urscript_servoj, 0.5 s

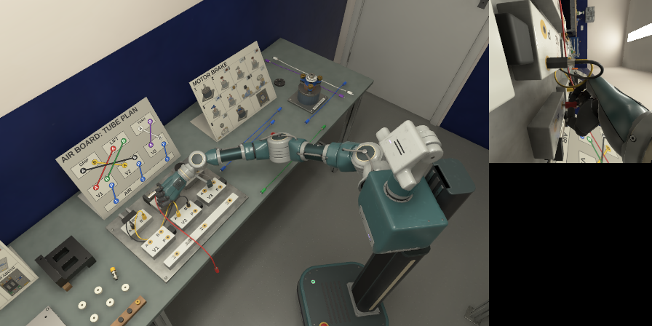R joints 61 38 -57 45 126 -34 -122, 799 -276 877, 78 -4 -63, 26 93 25, 0, tips 14 35 107, 19 56 107, 6 45 63, -10 43 55, -22 42 51. Torso joints 655. Base. Camera 558 528 2100, -7 -61 -79, -99 12 0
servoj([1.0629, 0.6624, -0.9875, 0.7880, 2.2052, -0.6006, -2.1245])
rq_move(254)
set_thumb([0.014, 0.035, 0.107])
set_index([0.019, 0.056, 0.107])
set_middle([0.006, 0.045, 0.063])
set_ring([-0.010, 0.043, 0.055])
set_little([-0.022, 0.042, 0.051])
set_torso([0.655])
set_base([0.000, 0.000, 0.0000])

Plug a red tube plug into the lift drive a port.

servoj([1.0192, 0.6299, -0.9083, 0.7255, 2.2604, -0.6372, -2.2180])
rq_move(255)
set_thumb([0.019, 0.055, 0.094])
set_index([0.022, 0.038, 0.095])
set_ring([-0.011, 0.042, 0.056])
set_base([0.000, 0.000, -0.0002])
